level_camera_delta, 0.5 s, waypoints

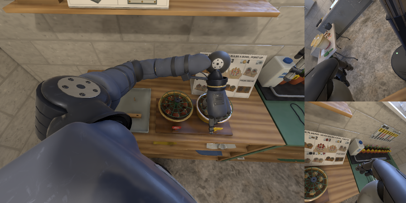R 384 223 257, 0 100 0, 72 0 69, 96, tips 15 -12 123, 21 106 124, 4 106 125, -13 107 122, -28 104 102. L 226 460 214, 14 99 0, -3 0 100, 72, tips 15 12 123, 15 -105 124, 7 -44 74, -10 -40 66, -22 -39 60. Base. Head 46 57. Camera 762, 0 84 54, 100 0 0

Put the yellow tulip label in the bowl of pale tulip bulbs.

done
